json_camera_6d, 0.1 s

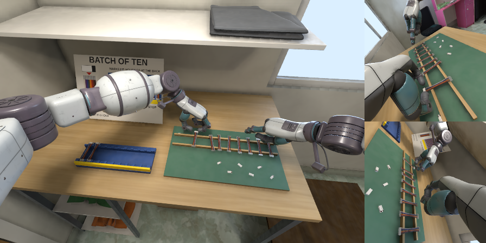R 335 65 689, 10 34 94, -80 -53 28, 0, tips 44 96 117, 40 136 150, 7 50 80. L 58 41 796, 5 77 64, -98 -7 16, 9, tips 24 -37 133, 26 -79 135, 8 -54 92. Base. Head 0 46. Camera 630, 0 -70 -72
{"right": {"position": [0.335, 0.065, 0.689], "rotation": [-0.592, 0.775, -0.219, -0.800, -0.532, 0.278], "gripper": 0.000, "thumb": [0.044, 0.096, 0.117], "index": [0.040, 0.136, 0.150], "middle": [0.007, 0.050, 0.080]}, "left": {"position": [0.058, 0.041, 0.796], "rotation": [-0.168, 0.637, -0.752, -0.985, -0.072, 0.158], "gripper": 0.009, "thumb": [0.024, -0.037, 0.133], "index": [0.026, -0.079, 0.135], "middle": [0.008, -0.054, 0.092]}, "base": [0.000, 0.000, 0.000], "head": [-0.001, 0.798]}

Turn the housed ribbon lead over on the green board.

{"right": {"position": [0.336, 0.065, 0.690], "rotation": [-0.592, 0.775, -0.219, -0.800, -0.533, 0.278], "gripper": 0.000, "thumb": [0.044, 0.096, 0.117], "index": [0.040, 0.136, 0.150], "middle": [0.007, 0.050, 0.080]}, "left": {"position": [0.064, 0.043, 0.801], "rotation": [-0.162, 0.529, -0.833, -0.987, -0.077, 0.143], "gripper": 0.009, "thumb": [0.024, -0.037, 0.133], "index": [0.026, -0.079, 0.135], "middle": [0.008, -0.054, 0.092]}, "base": [0.000, 0.000, 0.000], "head": [-0.001, 0.798]}
